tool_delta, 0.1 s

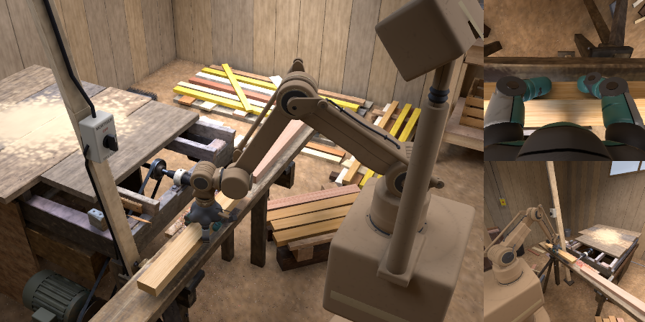R -116 1119 1203, 0 100 -1, -86 0 -51, 64, tips 0 -30 115, 27 15 117, -57 33 119. Camera 1903, 0 57 82, 100 0 0

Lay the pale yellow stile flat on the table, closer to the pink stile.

R485468506500499500485t500508496i481490485m537478491
